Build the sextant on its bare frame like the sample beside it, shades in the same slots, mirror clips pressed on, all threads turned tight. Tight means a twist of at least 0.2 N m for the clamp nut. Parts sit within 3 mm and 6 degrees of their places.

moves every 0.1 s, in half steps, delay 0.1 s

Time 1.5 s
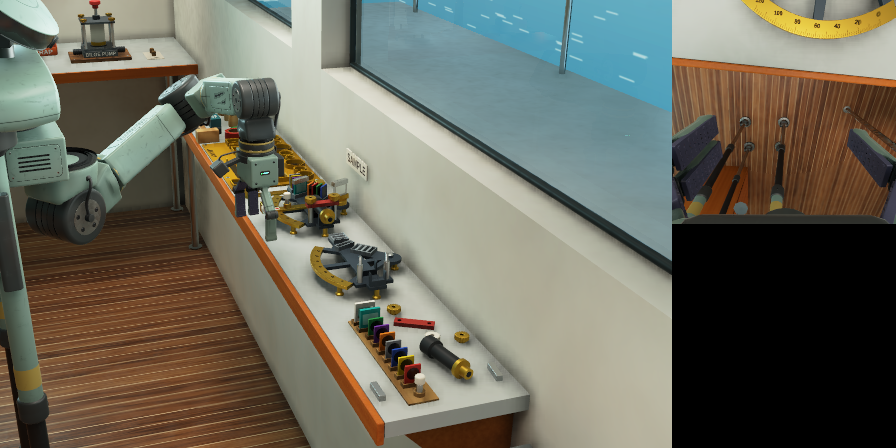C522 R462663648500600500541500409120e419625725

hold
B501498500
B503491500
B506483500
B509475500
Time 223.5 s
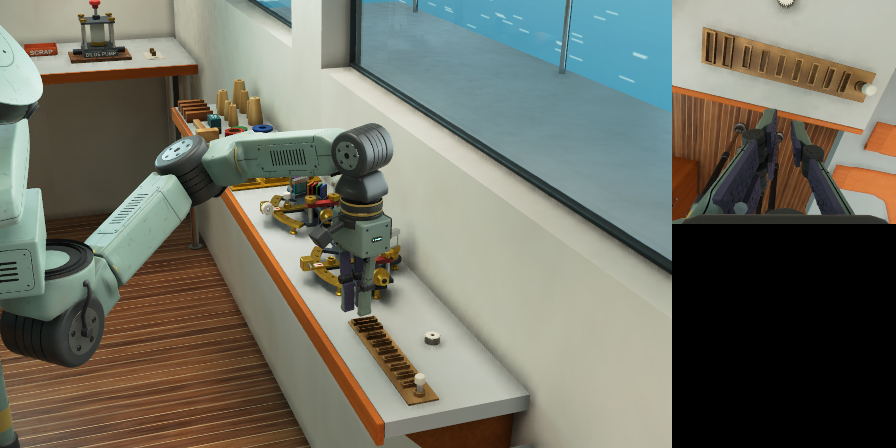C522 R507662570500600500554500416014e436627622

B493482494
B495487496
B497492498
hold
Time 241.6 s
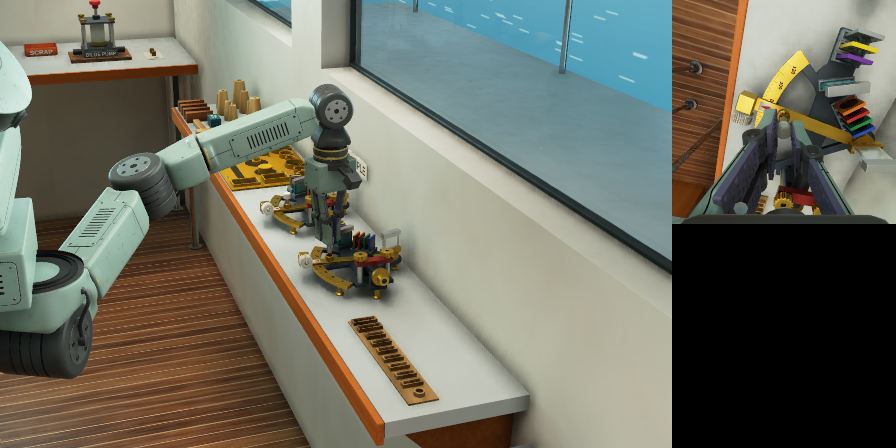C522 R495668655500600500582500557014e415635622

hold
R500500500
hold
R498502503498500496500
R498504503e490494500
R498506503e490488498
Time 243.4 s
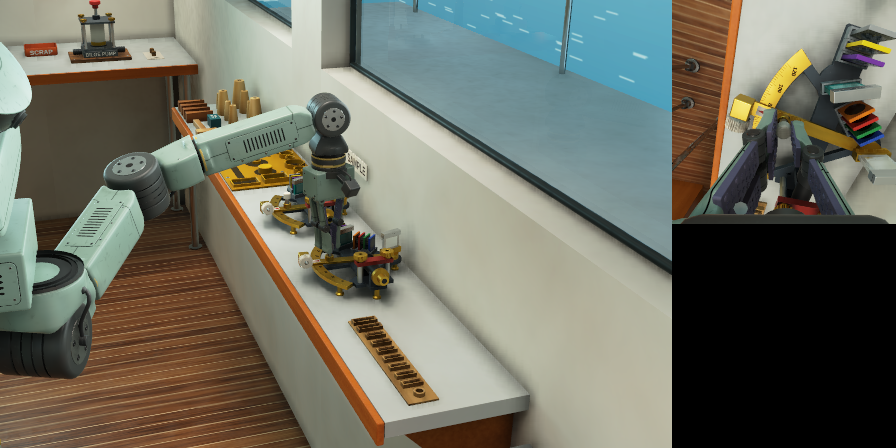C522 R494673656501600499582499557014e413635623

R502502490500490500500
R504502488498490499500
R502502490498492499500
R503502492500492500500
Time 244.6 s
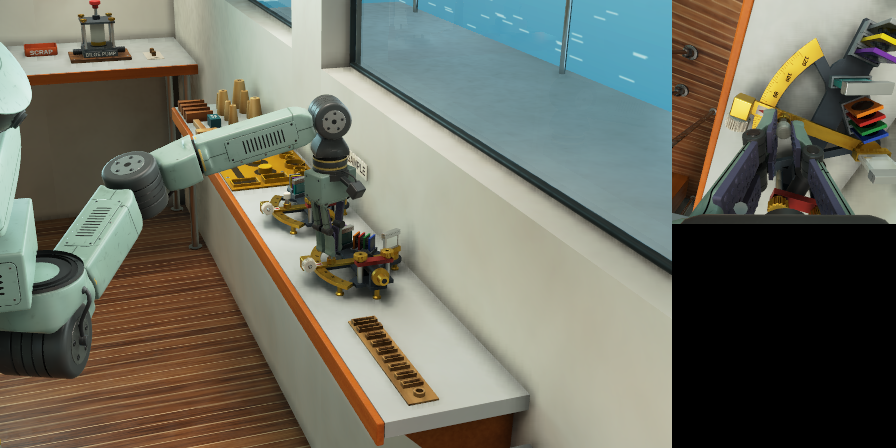C522 R495673652502600499575499566014e412634623

hold
hold
R500502500500500500510
hold
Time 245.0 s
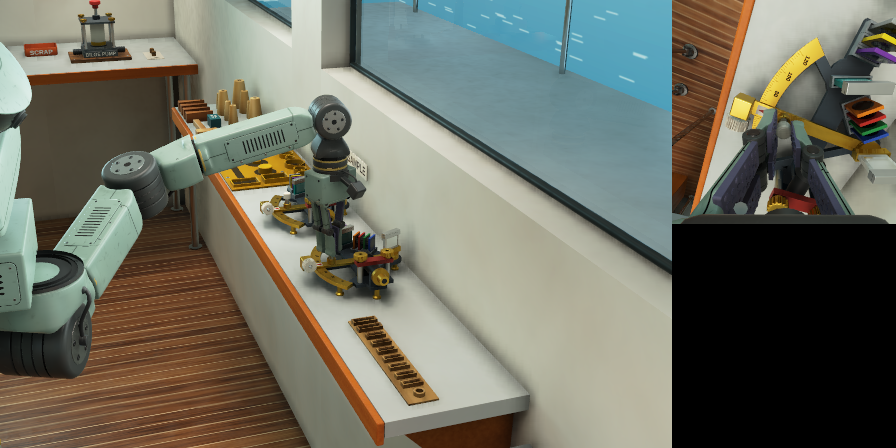C522 R495673652502600499575499566014e412634623

hold
hold
R500496500
R500486500
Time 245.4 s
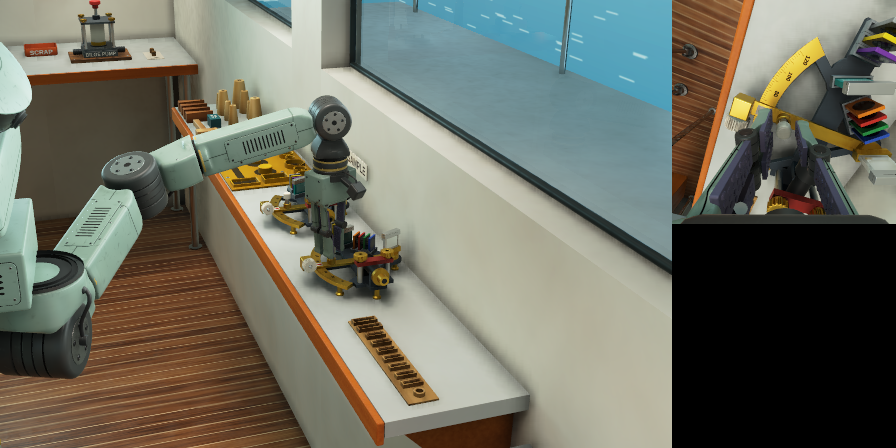C522 R495673652502600500575499566024e412634623

R500472500
R500454500
R502442504500502500540
R504454522499510502540
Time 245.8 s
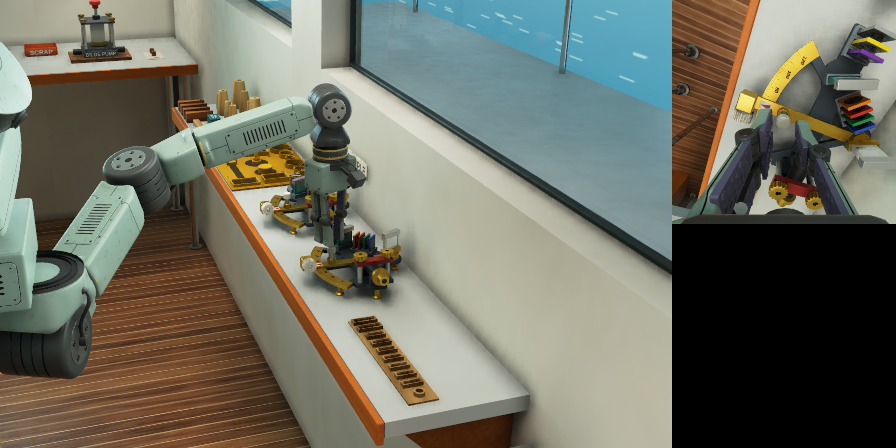C522 R495666652502600500575499566024e413632622

R508476542501518503540
R510494563502528501540
R510498573502532501534
R507502556502526501500
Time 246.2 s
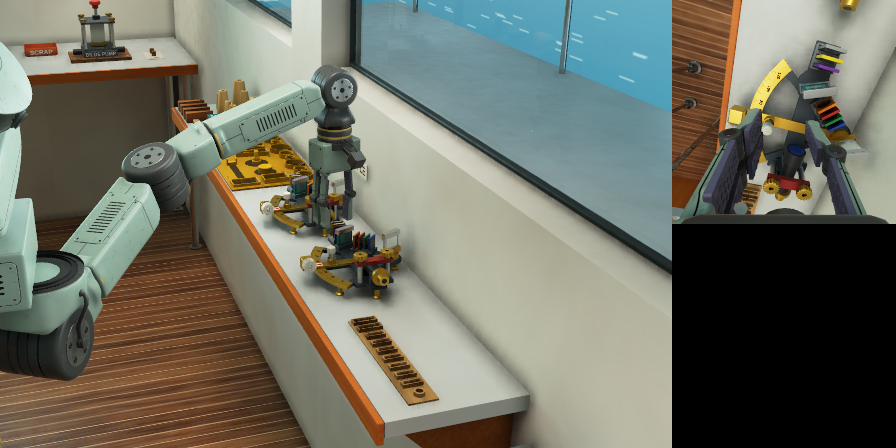C522 R497661662501600499584500554049e422629618

R505502535503516502500
hold
hold
R501500503
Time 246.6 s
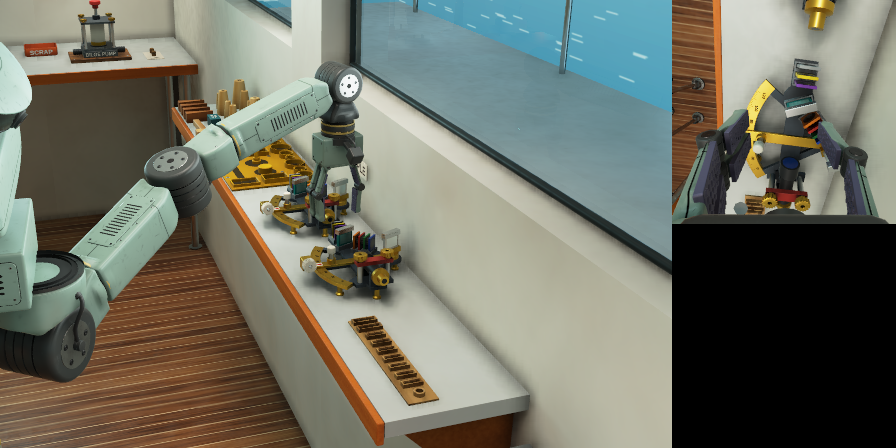C522 R498661668500600500589500545070e432629614

hold
hold
hold
hold
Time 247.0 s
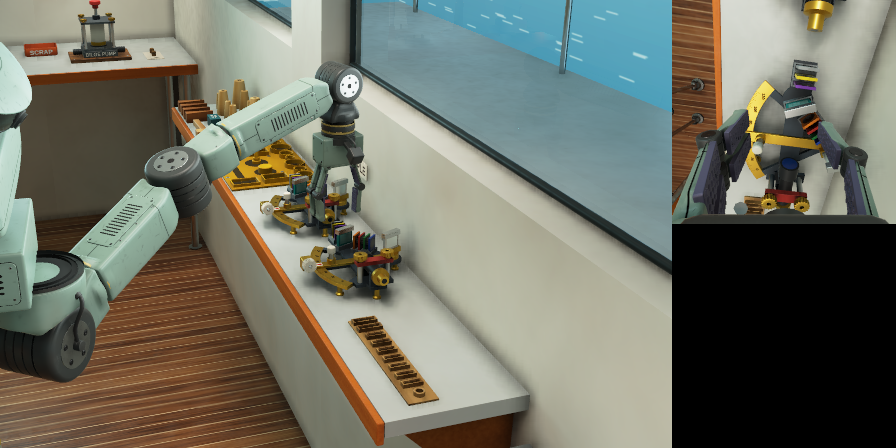C522 R498661669500600500589500545070e432629614

hold
hold
hold
hold
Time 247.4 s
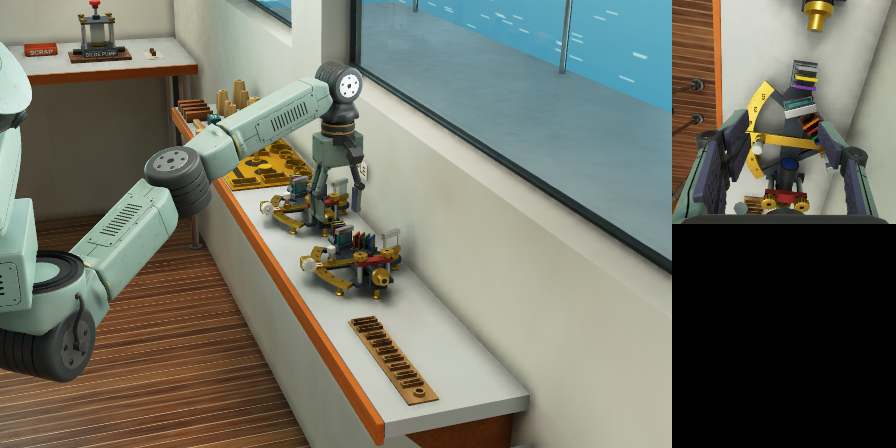C522 R498661669500600500589500545070e432629614

hold
hold
hold
hold
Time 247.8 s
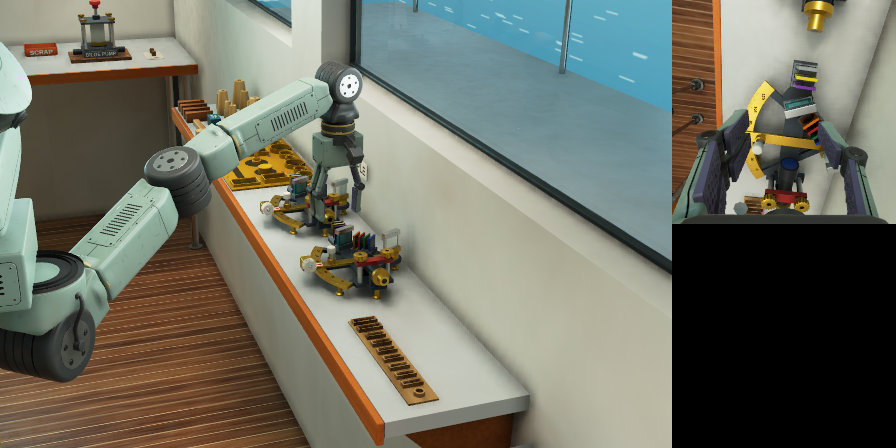C522 R498661669500600500589500545070e432629614

done
